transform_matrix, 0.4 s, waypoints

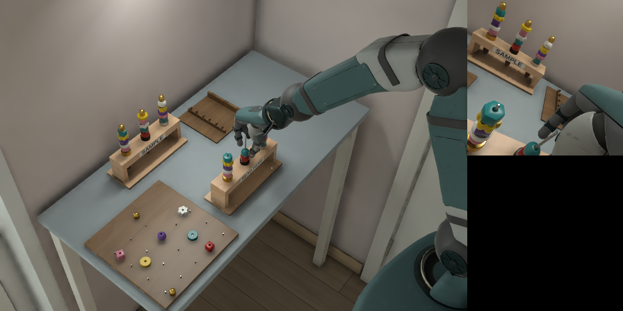R 571 60 124, 1 10 -99, 100 -6 0, 15, tips 15 26 125, 15 68 126, 6 44 74. Base. Camera -91 673 1090, 51 -44 -74, -64 -76 2
matrix: 0.062 0.998 0.010 0.571 0.993 -0.062 0.105 0.060 0.105 0.003 -0.994 0.124; gripper: 0.015; thumb: 0.015 0.026 0.125; index: 0.015 0.068 0.126; middle: 0.006 0.044 0.074
base: 0.000 0.000 0.000

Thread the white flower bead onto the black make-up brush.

matrix: 0.020 1.000 0.003 0.574 0.993 -0.020 0.115 0.091 0.116 0.001 -0.993 0.180; gripper: 0.016; thumb: 0.015 0.024 0.125; middle: 0.006 0.044 0.073
